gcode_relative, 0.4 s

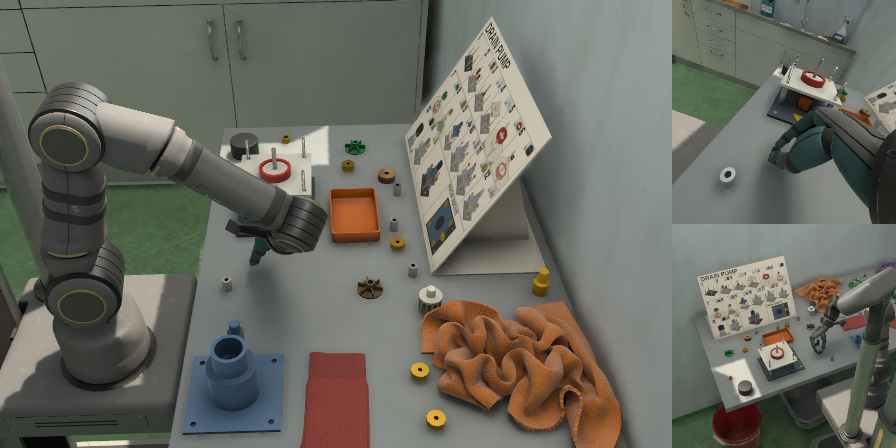R 293 115 35, -46 7 -89, 15 99 0, 2, tips 13 29 104, 14 50 105, 5 37 56. Base. Camera 410 -754 809, 1 77 -63, 100 -3 -1

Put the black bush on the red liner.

G91 G1 X23.1 Y-16.4 Z1.0 A-2.1 B-9.0 C-12.9 S0.0
